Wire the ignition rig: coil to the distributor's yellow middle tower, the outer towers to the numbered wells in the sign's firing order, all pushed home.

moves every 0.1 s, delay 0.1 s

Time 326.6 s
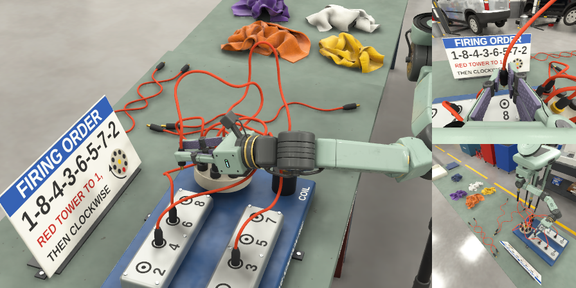C535 R487679498415531543546501589015e618686509

R504535498501500501500
R502527499
R501514500
R500505500
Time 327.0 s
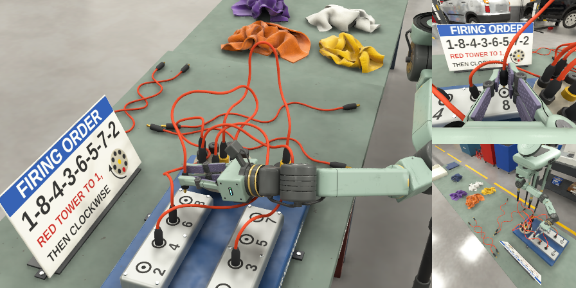C535 R489691497415529544546501589015e620693510

hold
R500500500
hold
hold
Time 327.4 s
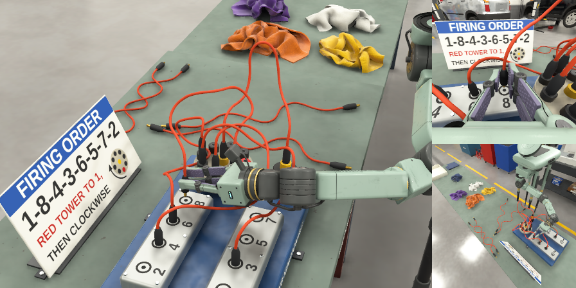C535 R489693497415529544546501589015e620693510

hold
hold
R500505500500500499500
R499509501
R499509501500500499500
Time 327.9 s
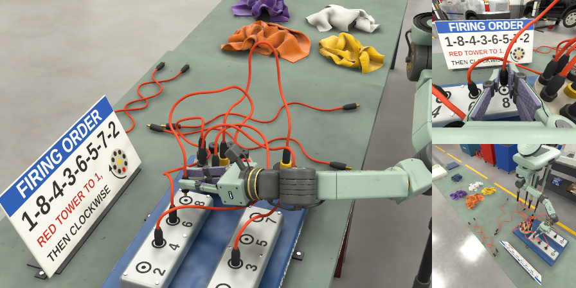C535 R489693497415530543546501589015e620693510

R500508500
R500507500
R500507500
hold
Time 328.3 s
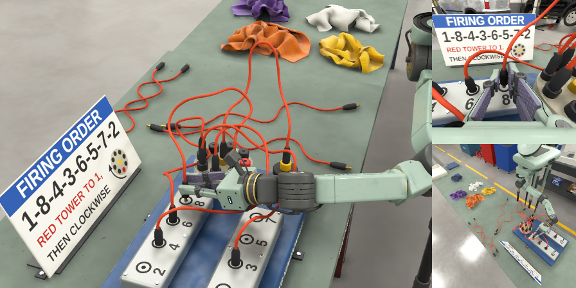C535 R489697497415531543546500589015e620695510

hold
hold
R498513500499500498500
R497522500498500496500
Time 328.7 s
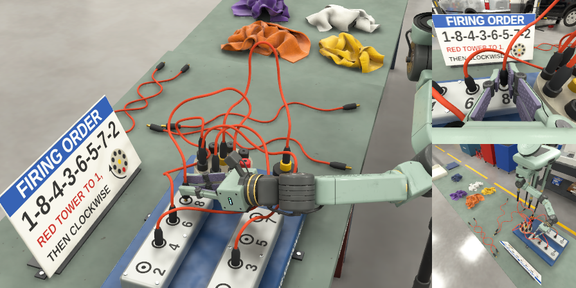C535 R488698497415531543546500589015e620695511

R497526500498500496500
R496529500498500495500
R496529500
R496528500
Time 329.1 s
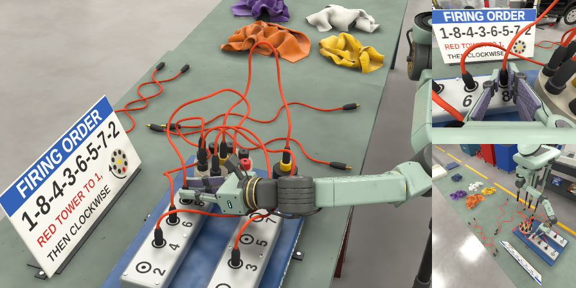C535 R488700497416531543546501589015e619696511

hold
R496527500
R497519500498500496500
R498511500499500498500
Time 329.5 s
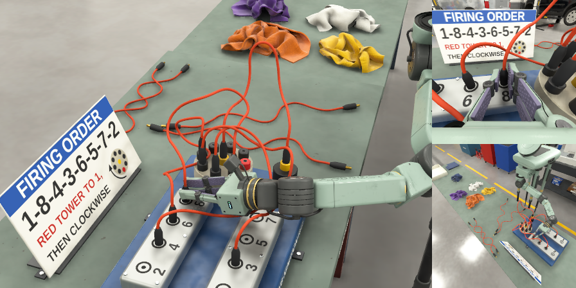C535 R488700497415531543546500589015e619696511

R499505500500500500500
R499501500
R499500500
R499499500500500501500
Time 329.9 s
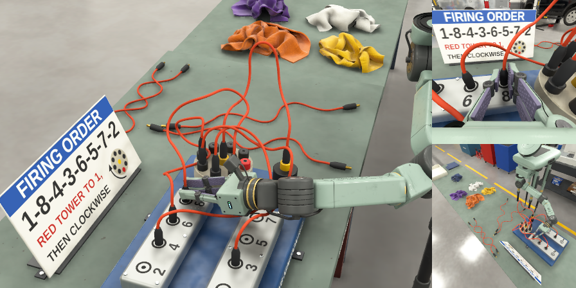C535 R488700497416531544546500589015e620696511

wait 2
R499499500500500501510
R499499500500500501508
hold
R500501500
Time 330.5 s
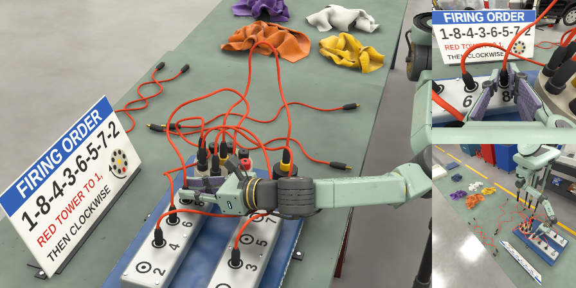C535 R488699497415531544546501589020e620696511

R502500499
R512492494
R522482489501500500505
R526467487
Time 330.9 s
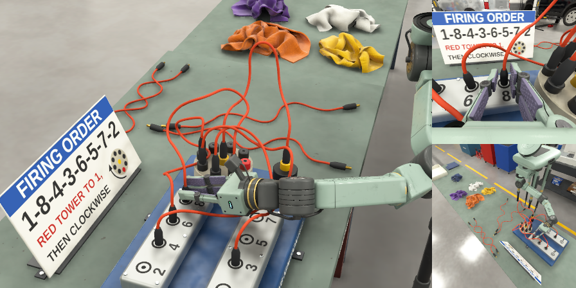C535 R490698497415530544546501589023e621696511

R522455488
R517443491
R512439494
R509435495
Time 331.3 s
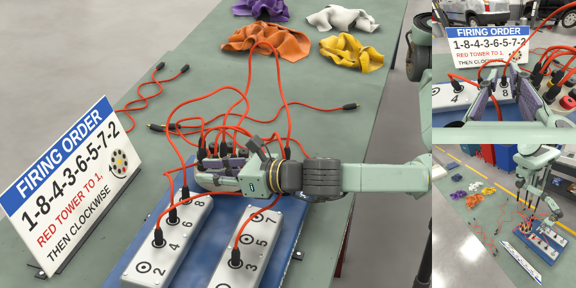C535 R500677492415530544546500589024e627684507

R509434496
R515435496499500497500
R523439495498500493500
R533445494496500489500
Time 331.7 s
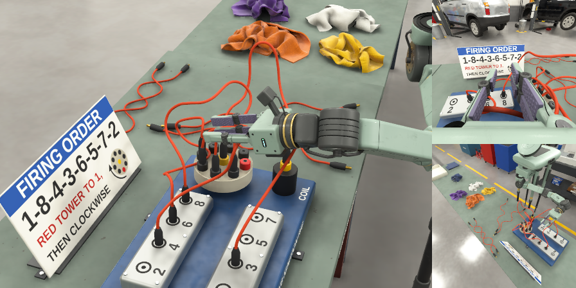C535 R504654490416532544546500589028e626671506

R541451495495501485500e508442507
R546458503495502482500e508443511
R548462515496503480500e508447514
R544471532497504479500e509459513
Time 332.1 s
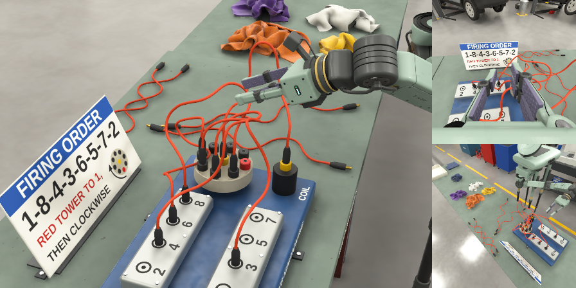C535 R523631490426553542547495588028e630643510

R539478546499505479500e507472509
R531489555500506480500e502489504
R527496560501507481500e499496502
R526507562499509481500e495500500
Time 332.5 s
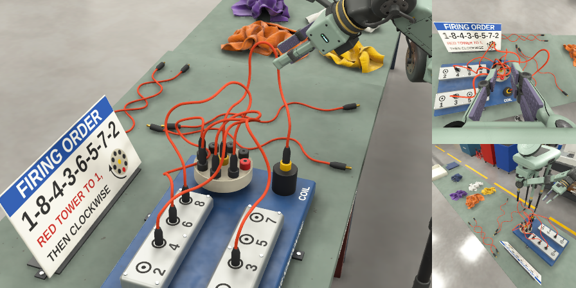C535 R538622509448572545550483585028e632636513

R525517559497512480500
R523532552493516479500
R520545542489518480500
R518557532486519482500e494506498
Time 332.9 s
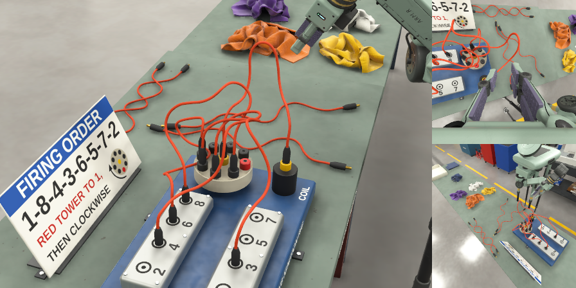C535 R548631532478586545557474578028e630636513

R516563523484519484500e498505498
R517564517483514486500e503504498
R519564517482508488500e508501499
R522562517482501489500e510503498
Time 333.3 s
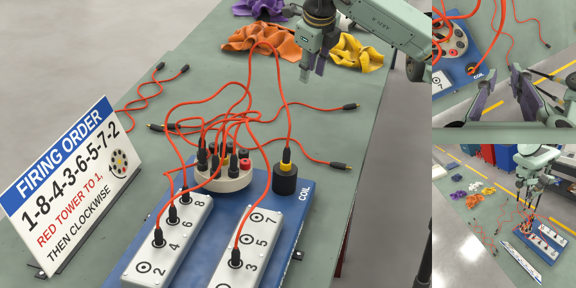C535 R554653541504596529568476570028e630637512

R524559517482496490500
R526558517482490491500e506503498
R528558517482485492500e503501499
R526554516484484492500
